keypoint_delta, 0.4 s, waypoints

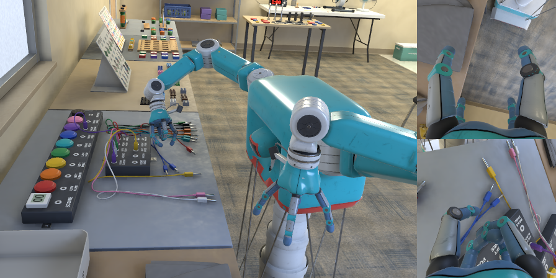R -118 658 1398, 26 74 -62, -91 -1 -40, 26, tips 0 -24 123, -12 0 96, 0 15 123, 18 0 76. L 199 481 705, 0 100 0, 31 0 95, 126, tips 0 73 123, 73 0 123, 0 -73 123, -73 0 123. Base. Camera 1506, 3 41 91, 100 -6 0

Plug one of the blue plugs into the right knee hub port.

R506522502494492488501493495t500500500i494500488m500499499r500500504 L500500500 B500500500
